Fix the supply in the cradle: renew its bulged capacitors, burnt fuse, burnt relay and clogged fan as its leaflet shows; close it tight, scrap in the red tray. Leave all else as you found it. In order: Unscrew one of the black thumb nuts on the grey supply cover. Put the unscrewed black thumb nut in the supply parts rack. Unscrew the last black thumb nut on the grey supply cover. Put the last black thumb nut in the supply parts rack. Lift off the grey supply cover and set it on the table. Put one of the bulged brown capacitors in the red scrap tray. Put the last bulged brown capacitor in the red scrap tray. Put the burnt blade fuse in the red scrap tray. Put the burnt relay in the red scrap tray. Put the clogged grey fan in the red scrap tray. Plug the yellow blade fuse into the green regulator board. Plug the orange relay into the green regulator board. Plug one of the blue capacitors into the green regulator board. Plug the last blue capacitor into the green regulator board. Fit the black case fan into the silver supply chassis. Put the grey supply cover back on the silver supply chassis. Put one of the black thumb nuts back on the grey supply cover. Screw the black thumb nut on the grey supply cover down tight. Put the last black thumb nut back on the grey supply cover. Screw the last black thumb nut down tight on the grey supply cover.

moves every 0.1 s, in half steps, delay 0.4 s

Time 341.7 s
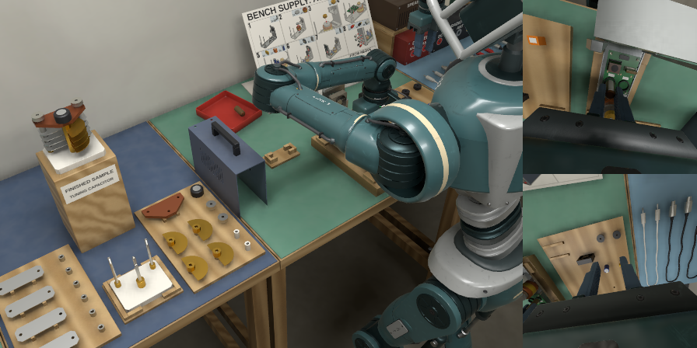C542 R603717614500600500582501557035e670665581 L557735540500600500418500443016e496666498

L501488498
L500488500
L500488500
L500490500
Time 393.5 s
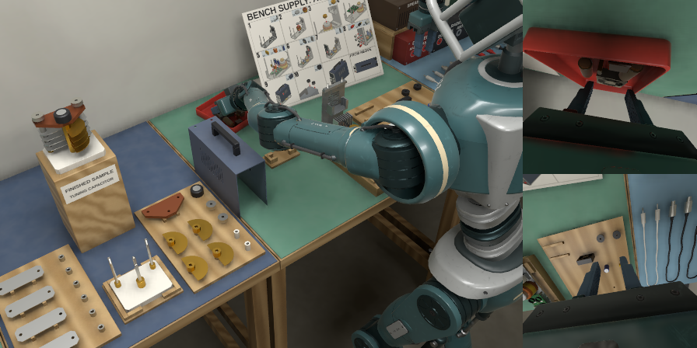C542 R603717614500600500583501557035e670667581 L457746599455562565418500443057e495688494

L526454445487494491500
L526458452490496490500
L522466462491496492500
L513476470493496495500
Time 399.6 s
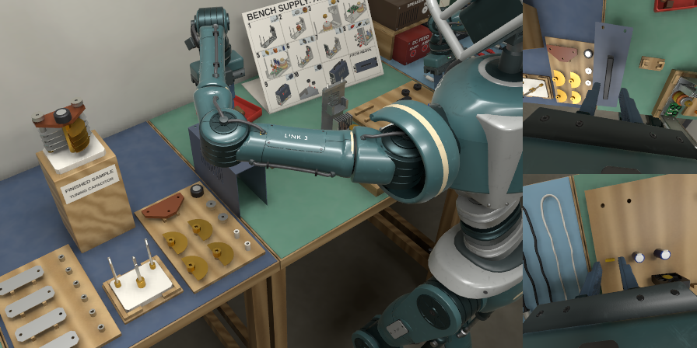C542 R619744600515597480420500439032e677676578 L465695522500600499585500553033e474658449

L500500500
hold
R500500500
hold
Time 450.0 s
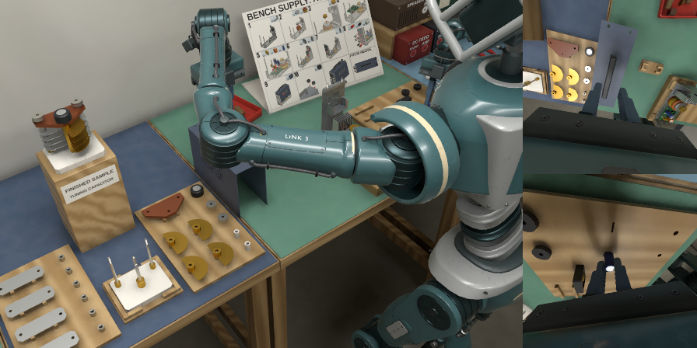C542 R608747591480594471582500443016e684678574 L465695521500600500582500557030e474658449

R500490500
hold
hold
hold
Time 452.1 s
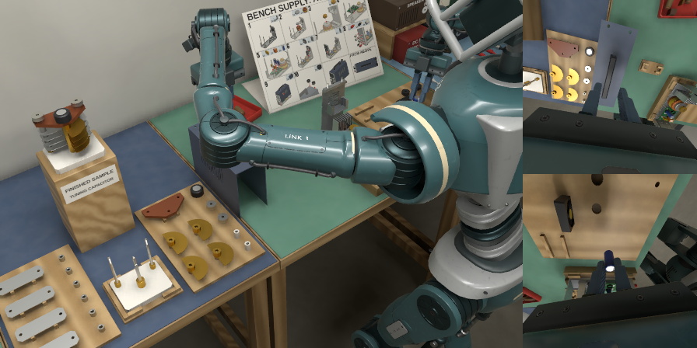C542 R588728569480594471582500442016e673675580 L465695521500600500582500557030e474658449

R445504445e435502513
R444508447
R445506452
R454510458
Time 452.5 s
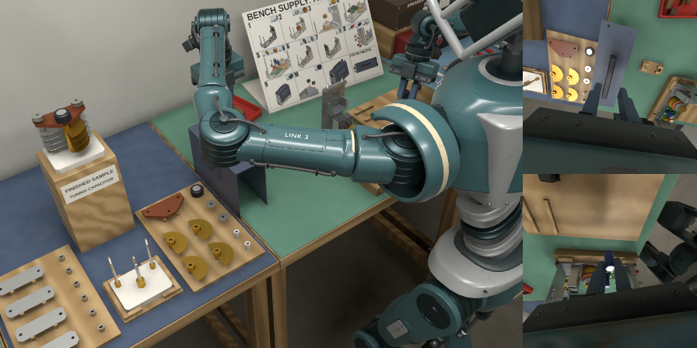C542 R576725555480594471582500442016e660676584 L465695521500600500582500557030e474658449

R461514465
R470516477
R479518485
R484518491
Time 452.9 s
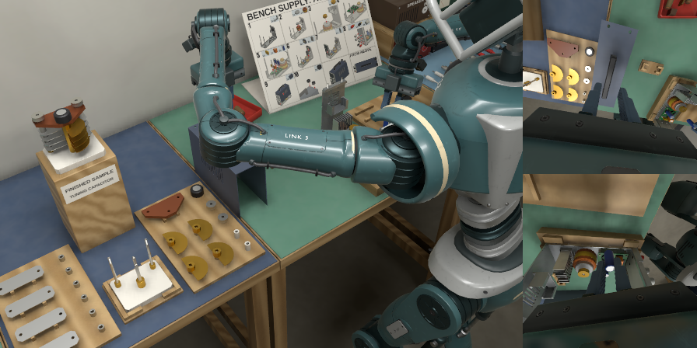C542 R564726544480594471582499443016e645677585 L465695521500600500582500557030e474658449

R489516495
R494508498
hold
R500500500
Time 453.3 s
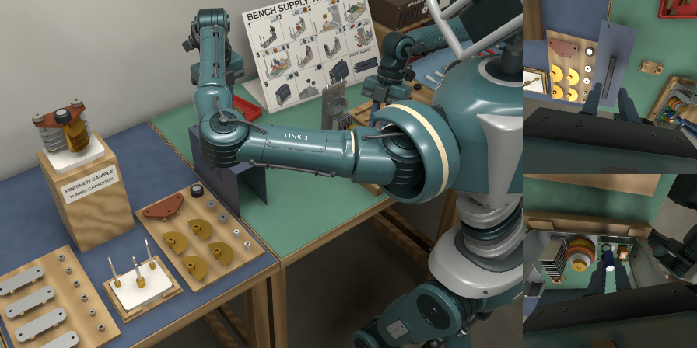C542 R558730540480594471582500442016e639680584 L465695521500600500582500557030e474658449

hold
hold
hold
R499502502
R499504502
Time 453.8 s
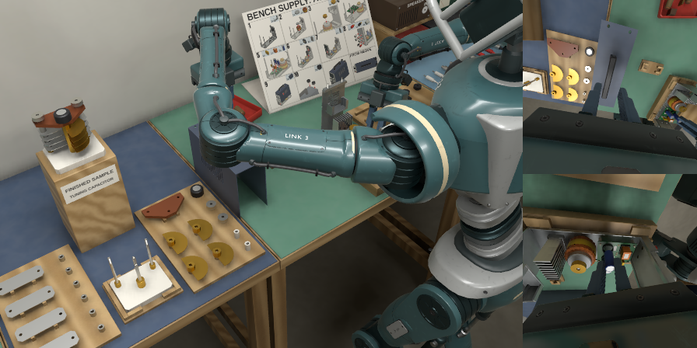C542 R557732539480594471582500442016e638680584 L465695521500600500582500557030e474658449

R498504499
R498504499
R500506500499500502500
hold
R499502502
R499502502
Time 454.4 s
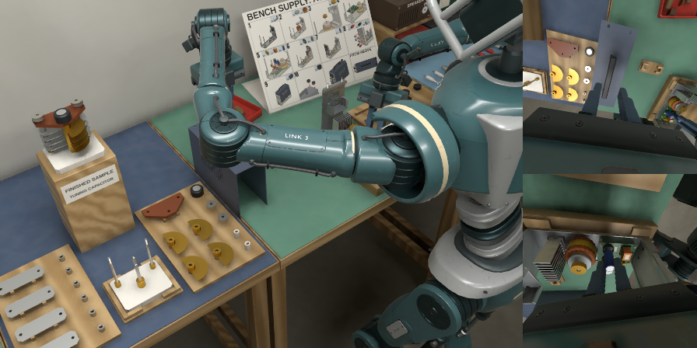C542 R557733539480594471582500443016e638681584 L465695521500600500582500557030e474658449

R502504501
hold
R500502500
hold
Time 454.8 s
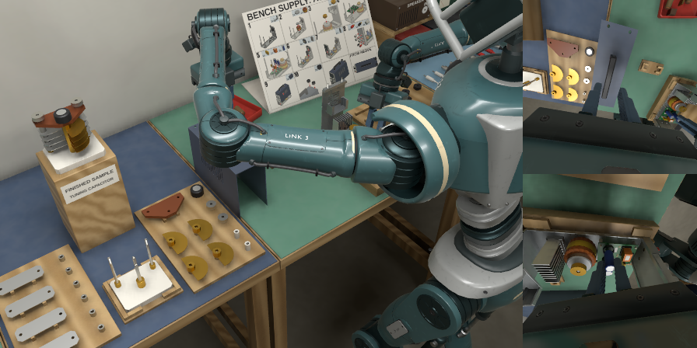C542 R557733539479593470582500443016e638681584 L465695521500600500582500557030e474658449

R499504502
hold
hold
R500504500
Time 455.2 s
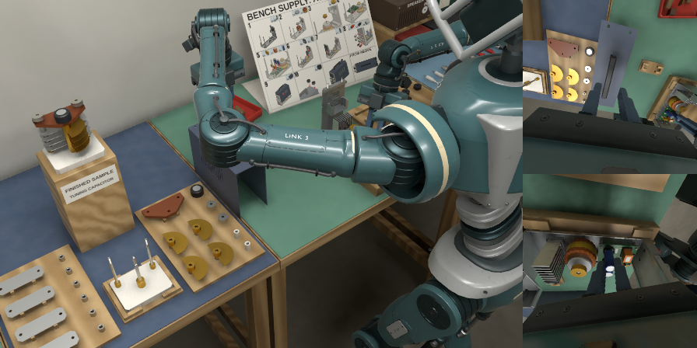C542 R557734539479593470582500443016e638682584 L465695521500600500582500557030e474658449

hold
hold
R500504500
hold
R500506500
hold
R500500500
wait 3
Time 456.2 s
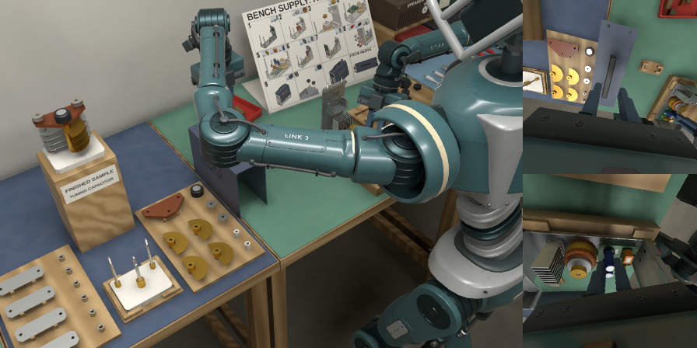C542 R557734539479593470582500443016e638682584 L465695521500600500582500557030e474658449

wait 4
R498502499
hold
R499504502
hold
R497506501
R497508501
hold
R499508502
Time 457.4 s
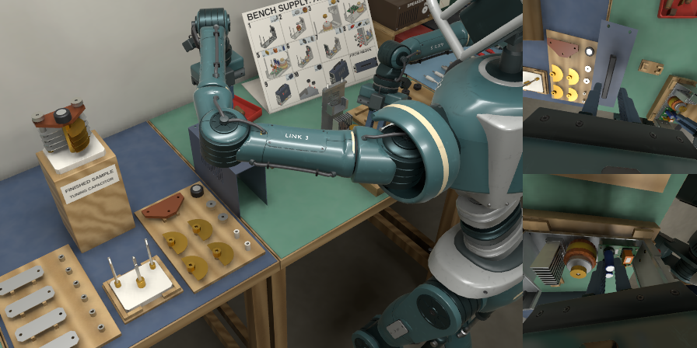C542 R557734539479593470582500443016e638682584 L465695521500600500582500557030e474658449

R499510502
hold
R499500502500500500500
hold
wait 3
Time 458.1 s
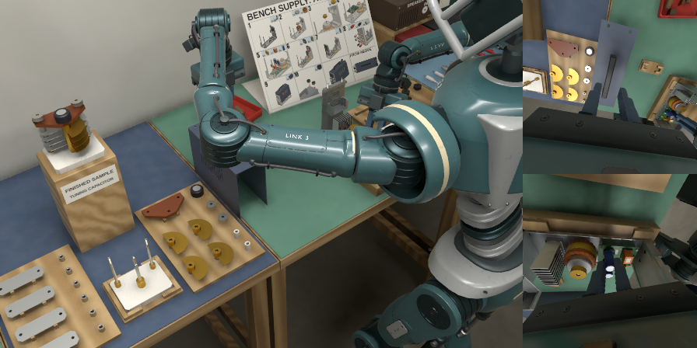C542 R557735539479593470582500443016e638682584 L466695521500600500582500557030e474658449

hold
hold
R499502502502500501500
hold
R499500502
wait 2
R499502502
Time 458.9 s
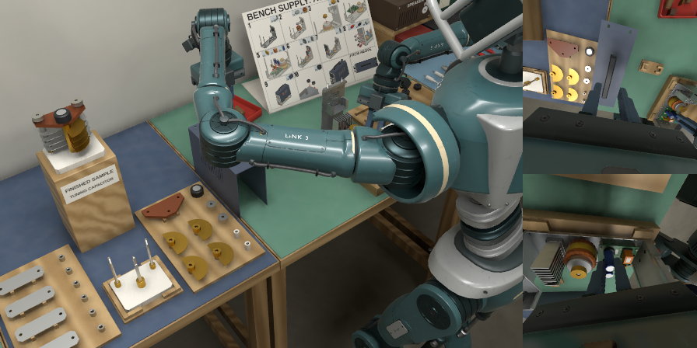C542 R557734540479593470582500443016e638682584 L465695521500600500582500557030e474658449

R500502500
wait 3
R500504500
hold
hold
R501506503
hold
R501508503
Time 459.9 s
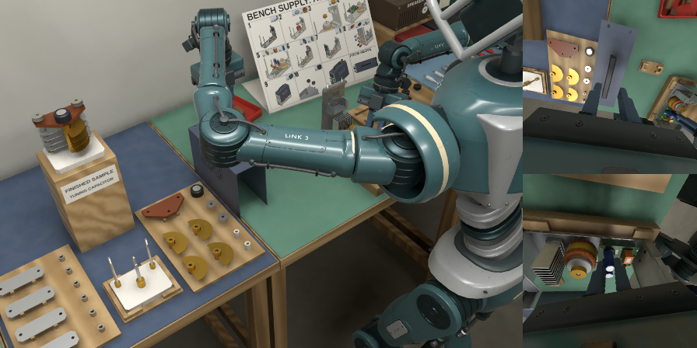C542 R557735539479593470582500443016e639682584 L465695521500600500582500557030e474658449

hold
R501510503
R499510502
hold
R499506502
hold
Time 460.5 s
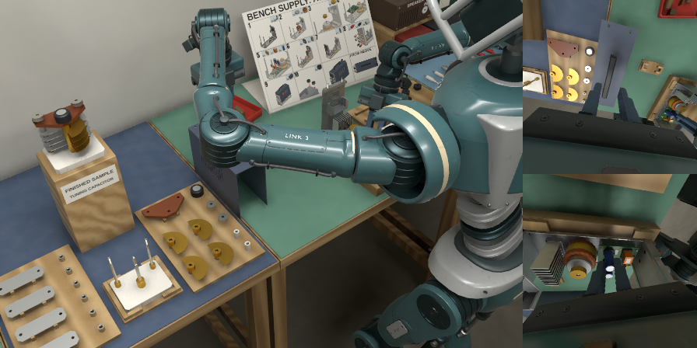C542 R557735539479593470582500443016e639682584 L465695521500600500582500557030e474658449

hold
R500504500
R502502501503502499515
R502502501501500498506
R500502500500500500500
hold
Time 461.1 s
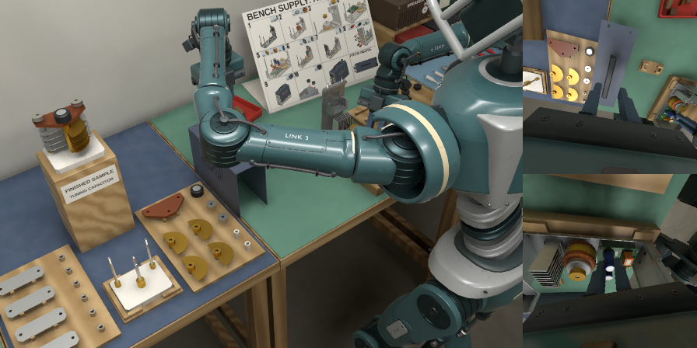C542 R557736539479593470582500443016e639683584 L465695521500600500582500557030e474658449

R500498500
R502490501
R502482501
R500478500
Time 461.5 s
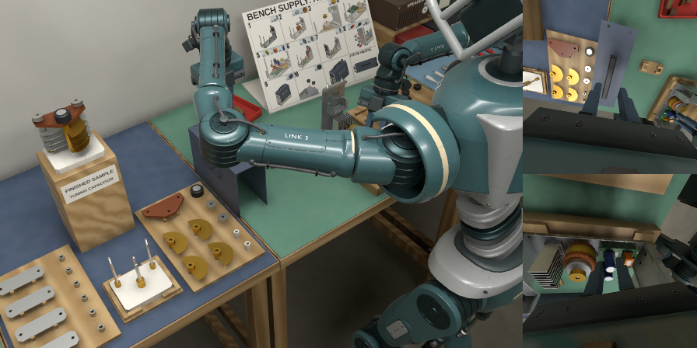C542 R557736539479593471582500443022e639683584 L465695521500600500582500557030e474658449

R500474500
R501472498
R501476498
R500486500
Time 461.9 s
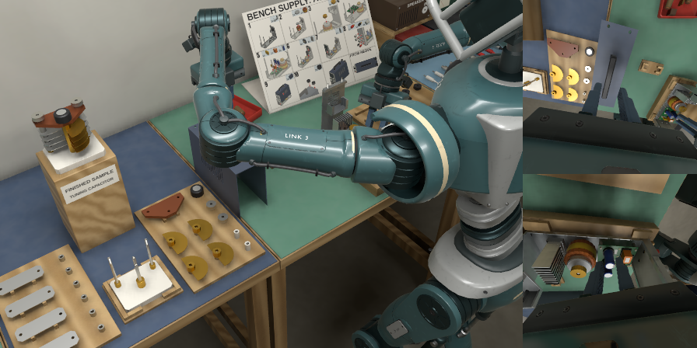C542 R558733540479593471582500442022e639681584 L465695521500600500582500557030e474658449

hold
hold
hold
R507496507501498498505
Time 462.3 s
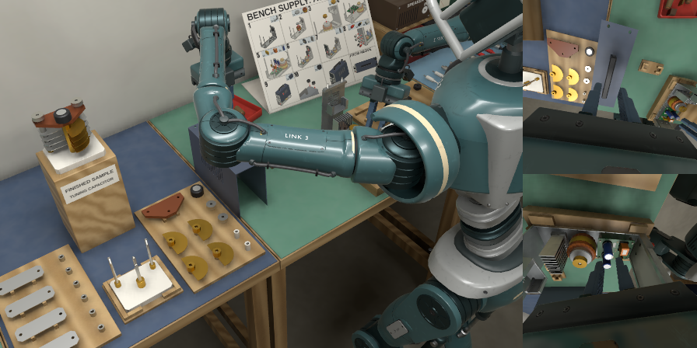C542 R558728540479593471582500442022e639679585 L465695521500600500582500557030e474658449

R516490519505496496506
R526484530508494496500
R534480538509492494504
R539482542509484494500
R540488545511478495505
